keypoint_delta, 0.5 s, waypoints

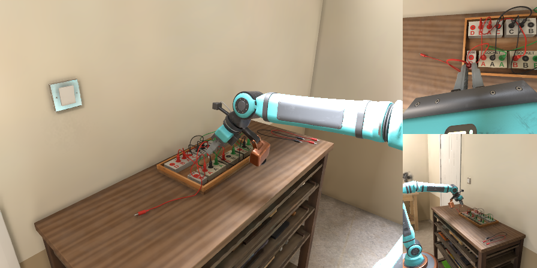R 28 475 928, -52 81 27, 46 1 89, 10. Base. Camera 632, -1 41 91, 100 1 0

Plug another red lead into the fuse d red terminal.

R468541517504499511494498493 B500500500
